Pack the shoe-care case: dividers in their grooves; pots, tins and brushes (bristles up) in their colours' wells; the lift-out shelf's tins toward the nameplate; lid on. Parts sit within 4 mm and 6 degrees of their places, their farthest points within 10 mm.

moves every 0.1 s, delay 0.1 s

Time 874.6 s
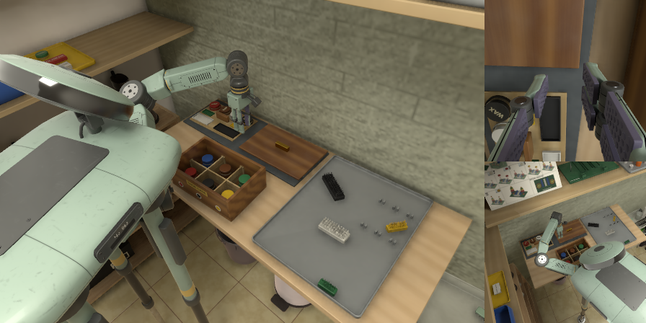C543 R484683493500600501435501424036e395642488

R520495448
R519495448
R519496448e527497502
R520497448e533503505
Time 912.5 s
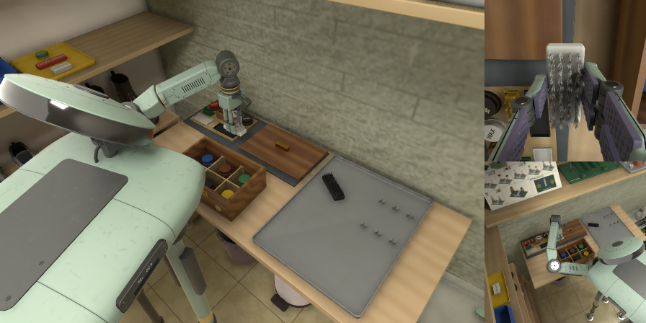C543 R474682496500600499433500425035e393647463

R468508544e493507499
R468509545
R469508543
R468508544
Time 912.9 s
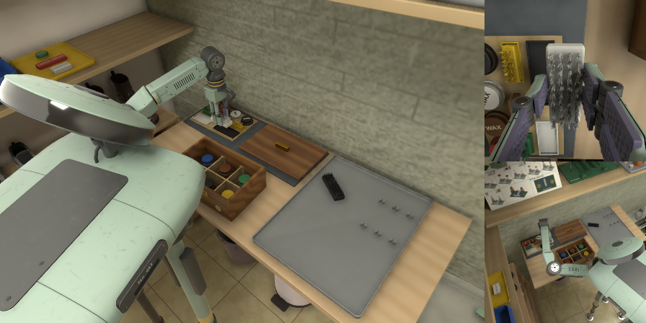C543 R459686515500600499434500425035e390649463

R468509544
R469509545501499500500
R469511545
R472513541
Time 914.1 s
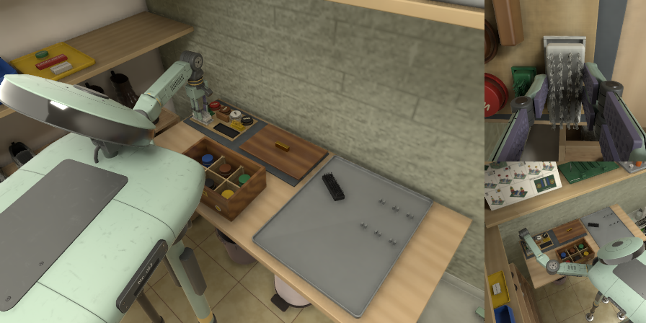C543 R435702547500600500435500424035e396658468

hold
R501504500
R500507500
R500508500
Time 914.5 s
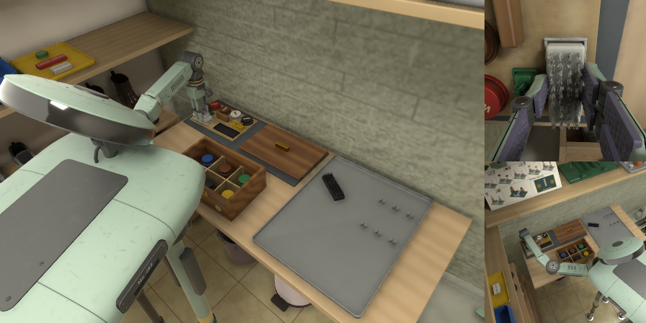C543 R436703547500600500435500424035e396659468

R500507500
R500505500
R500502500
hold
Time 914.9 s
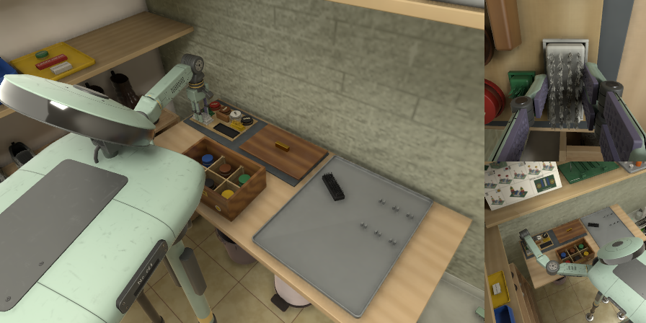C543 R435705547500600500435500424035e395660468

hold
R500501500500500500510
R500502500500500500506
R500501500
hold
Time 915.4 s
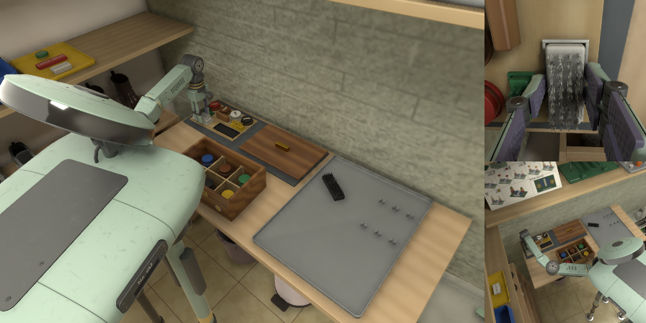C543 R435706547500600500435500424041e395660468

R500497500
R500492500
R500483500
R500475500
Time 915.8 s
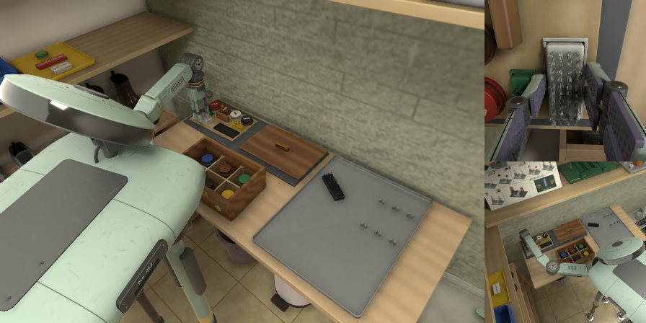C543 R435703547500600500435500424041e395659468

R508471493500501500500
R520471482500503500500
R531477471500505500511
R536486466500505500500
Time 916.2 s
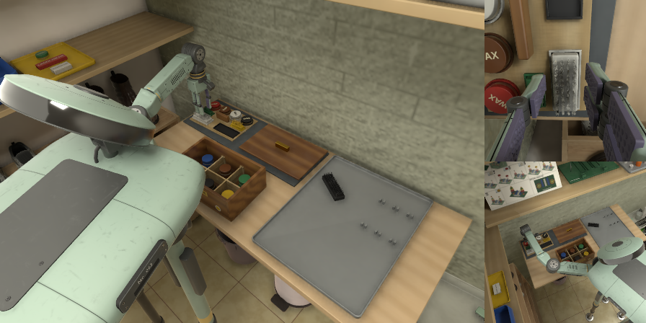C543 R441691543500600500432500426041e397654467

R540495463499506500500
R540498463499506500500
R540500462499506500500
R541500461500506500500
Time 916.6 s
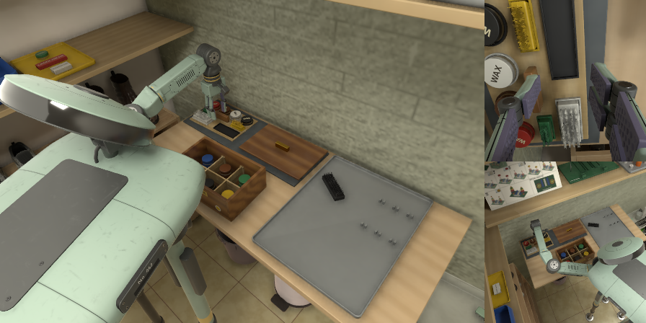C543 R458689527500600500426500432052e395651466

R541500462499506500500
R541500463499506500500
R542500462499506499500
R541500463499506499500
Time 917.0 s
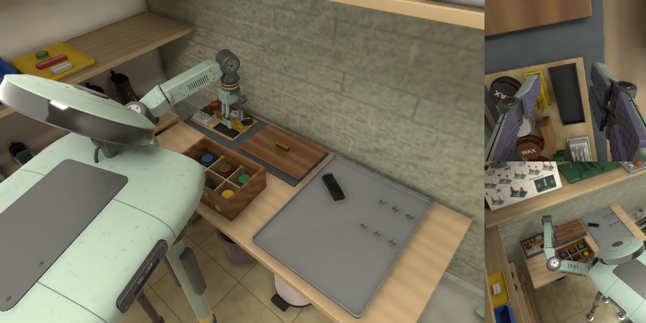C543 R475689511499600500421500439052e399650467

R540500463500506500500
R540500463500506500500
R540499463499506499500
R541499462499506499500
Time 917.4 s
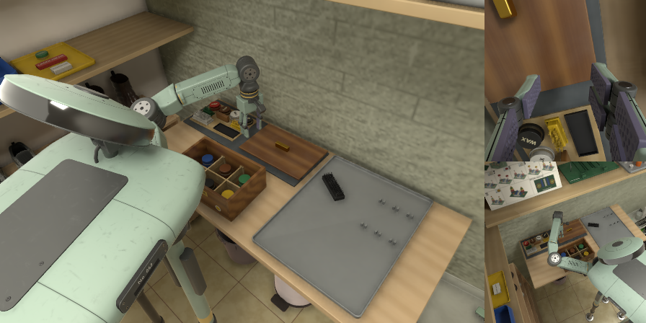C543 R493688495500600500415500447052e407648469

R540500463500506500500
R541500462500506500500
R541500463499506500500
R541500462499506499500
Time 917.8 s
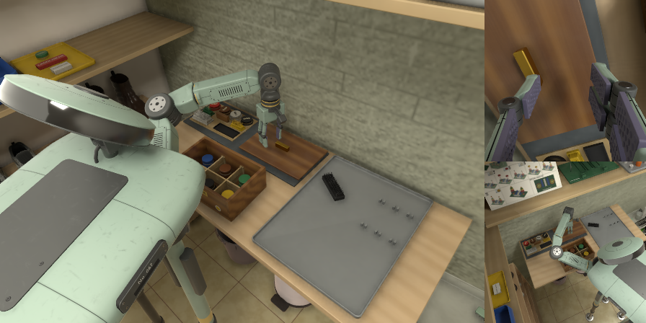C543 R510688479500600500411500454052e420646471

R540500462500506499500
R540499462500506500500
R540499464500506500500
R541500463500506499500
